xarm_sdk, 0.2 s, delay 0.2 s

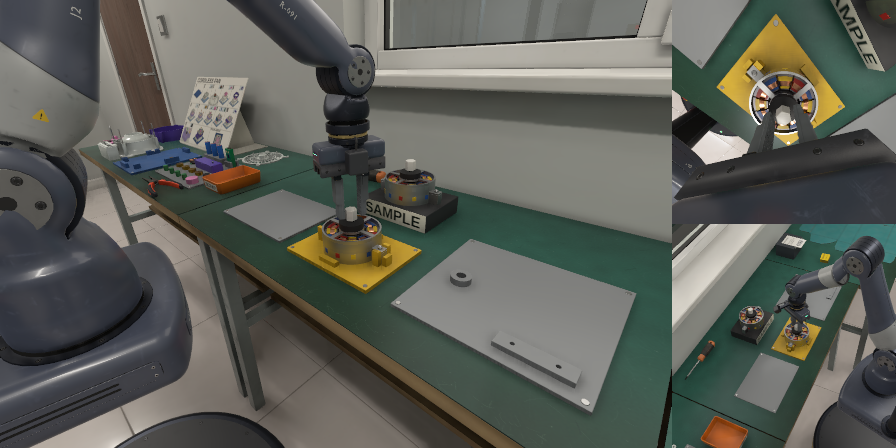R 472 4 89, 0 -1 -100, 98 -22 0, 30. Base. Camera 174 -464 343, 44 78 -45, 85 -52 -6
arm.set_servo_cartesian([472.1, 3.8, 88.8, 179.9, 0.3, 77.5])
arm.set_gripper_position(229)
base.move(0.0, 0.0, 0.0)

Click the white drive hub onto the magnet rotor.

arm.set_servo_cartesian([468.1, 9.2, 115.3, 180.0, 0.3, 77.5])
